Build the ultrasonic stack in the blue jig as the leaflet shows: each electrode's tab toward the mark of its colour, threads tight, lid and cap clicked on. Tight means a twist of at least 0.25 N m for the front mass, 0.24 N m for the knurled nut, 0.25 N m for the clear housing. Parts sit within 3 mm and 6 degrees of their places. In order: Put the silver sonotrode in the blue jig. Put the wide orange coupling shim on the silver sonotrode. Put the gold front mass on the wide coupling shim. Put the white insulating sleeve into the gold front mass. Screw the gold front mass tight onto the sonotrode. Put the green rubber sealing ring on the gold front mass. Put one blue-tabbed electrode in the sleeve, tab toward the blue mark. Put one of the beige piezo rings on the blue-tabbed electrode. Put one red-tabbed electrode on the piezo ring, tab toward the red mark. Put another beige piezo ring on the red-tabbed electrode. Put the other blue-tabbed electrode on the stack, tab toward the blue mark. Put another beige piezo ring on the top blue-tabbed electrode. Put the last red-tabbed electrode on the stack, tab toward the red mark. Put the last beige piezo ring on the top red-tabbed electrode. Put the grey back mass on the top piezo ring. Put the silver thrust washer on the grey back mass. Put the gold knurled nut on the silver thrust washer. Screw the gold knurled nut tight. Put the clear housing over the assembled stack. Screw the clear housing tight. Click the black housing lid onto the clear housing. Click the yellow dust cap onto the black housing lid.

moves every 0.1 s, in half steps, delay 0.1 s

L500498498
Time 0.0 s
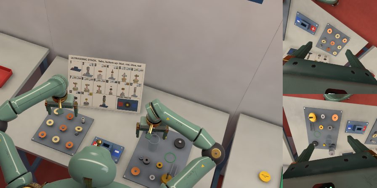C552 R535845452500600501400500505110e594808413 L433840475501600500400501504110e376802433

L500500498
Re500498498 Le500498500
R500500498e500494498 Le500496500
Re501490496 L498500500e498494498
Re501486494 Le498492498
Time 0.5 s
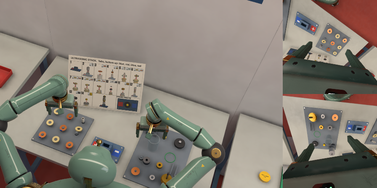C552 R535845453500600501400500505110e594807413 L433840475501600500400501504110e376801433

Re501486494 Le498490498
Re501482494 Le499486496
R498502498e501482494 L501502496e499486496
Re499480494 Le499484496
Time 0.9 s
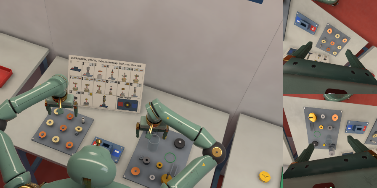C552 R535845453500600501400500504110e594804412 L433840475501600500400501504110e376799433

Re500478492 Le499484496
Re500478492 Le499484496
Re499480494 Le498486498
Re501478494 Le499484496
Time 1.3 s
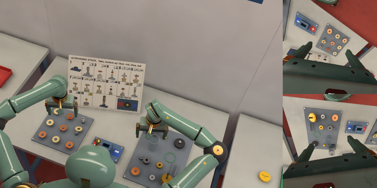C552 R535845452500600501400500505110e594800411 L433840475501600500400501504110e376796432

R500498498e499482494 Le501488494
Re499480494 L500498498e501484494
Re497474493 Le502480492
R500498498e497474493 Le503480495
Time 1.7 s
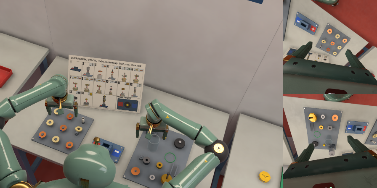C552 R535845452500600501400500505110e593795409 L433840475501600500400501504110e376792431

Re499478494 Le501486494
hold
R500498500e498488498 L498498498e499490496
Re501490496 L498496498
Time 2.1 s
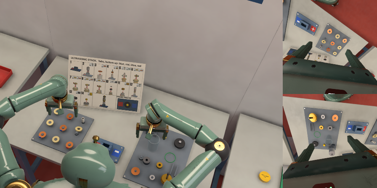C552 R535845452500600501400500504110e593791408 L433840475501600500400501504110e377789430

R498494500
L500500498
hold
hold
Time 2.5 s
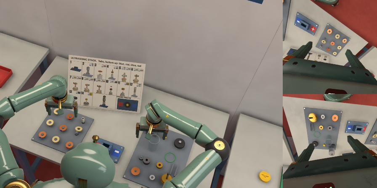C552 R535845452500600501400500505110e593790408 L433840474501600500400501504110e377788430

L500496498
hold
B501501498
B504505493
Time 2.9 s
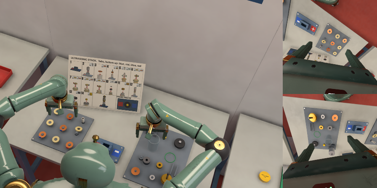C552 R535845452500600501400500504110e593790408 L433840475501600500400501504110e377788430

B508510487
B513516480
B517521473
B520524467
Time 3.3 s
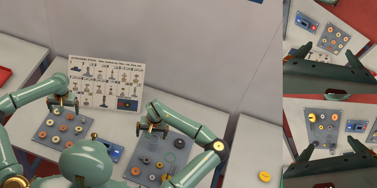C552 R535844453500600501400500508110e591790407 L434840479501600500400501508110e376788436

B523526464
B525529462
B525530460
B524529461
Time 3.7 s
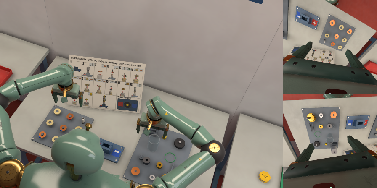C552 R536845456500600501402500518110e587790405 L438840492501600500402501518110e376788455

B523527463
B521525467
B518521472
B514517478
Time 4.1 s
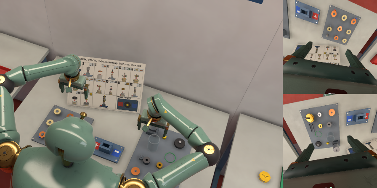C552 R537845460500600501404500528110e582790403 L443840506501600500404501528110e378788476

B510512485
B505506492
hold
hold
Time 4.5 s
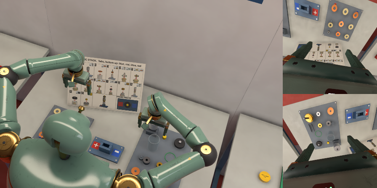C552 R537845461500600501406500533110e580790402 L446840512501600500406501533110e379788485

hold
hold
hold
hold
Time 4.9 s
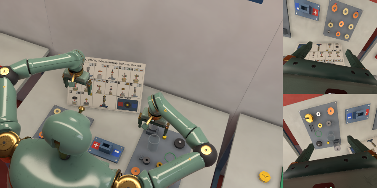C552 R537845461500600501406500533110e580790402 L446840512501600500406501533110e379788485

hold
R498500500
R494502499499502504500
R487506495498506508500
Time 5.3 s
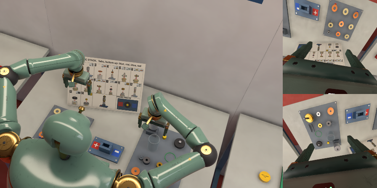C552 R537845461500600501406500533110e580790402 L446840512501600500406501533110e379788485

R477512491495510513500
R468516489494514519500e502512498
R457518489493518525500
R450520485490522529500
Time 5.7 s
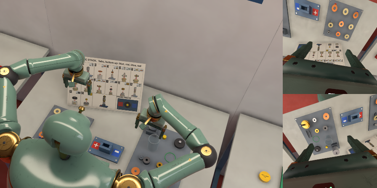C552 R532847460489599498409491541110e580792402 L446840512501600500406501533110e379788485

R441520481485528534500e505534497
R434516482482534539500e506532493
R428510483476540544500e506534489
R422502483472546547500e504540489
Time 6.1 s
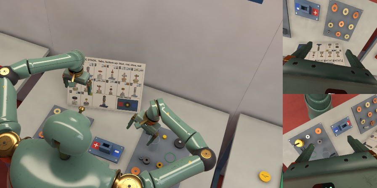C552 R519852456464593492424476561110e581798402 L446840512501600500406501533110e379788485

R419494487465552550500e505544487
R419484495458556552500e502548488
R421474508451562557500e501548488
R425460525444568560500e498546489
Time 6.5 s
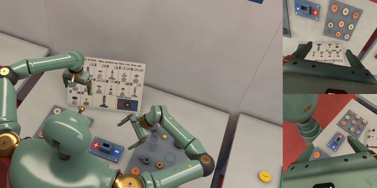C552 R503850455430571490463476590110e581807400 L446840512501600500406501533110e379788485

R436448544436572560500e498540491
R449440567429572563500e494540499
R463438588423572565500e489540506
R477436610418572567500e485538513
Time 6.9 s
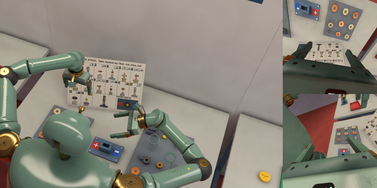C552 R490840465406534508515518597110e581815399 L446840512501600500406501533110e379788485

R494438625414572570500e481532521
R510446637411570573500e478530528
R525458644408568577500
R537472645405564582500
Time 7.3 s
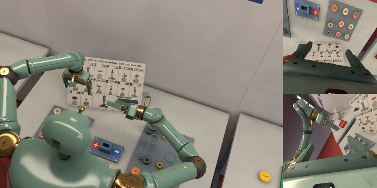C552 R489828491411503545528581552110e577821404 L446840512501600500406501533110e379788485

R546490639404562586500
R552512630404562588500
R555532616403562590500
R555550598403564590500
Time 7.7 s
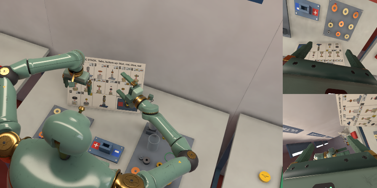C552 R499828520439500579477596483110e570825412 L446840512501600500406501533110e379788485

R553560577406564586500e465504540
R550564554412564579500e469492538
R551560531420564567500e472486537
R551554511427562554500e477482532
